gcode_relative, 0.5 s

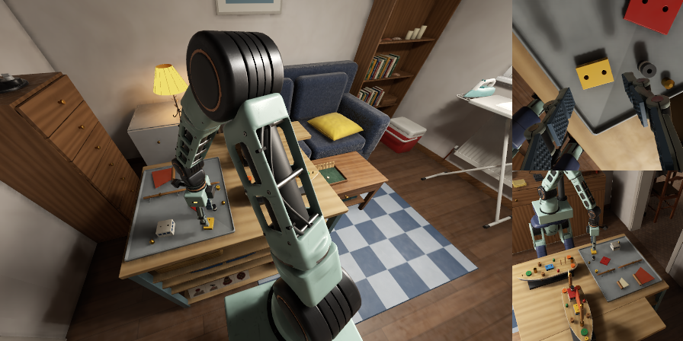R 415 200 907, 0 0 -100, 96 -28 0, 65. Base. Head -16 45. Camera -1 113 1533, 68 -19 -71, -27 -96 0

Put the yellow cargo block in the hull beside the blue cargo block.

G91 G1 X-0.8 Y5.4 Z-16.1 A0.1 B0.1 C1.4 S64.8
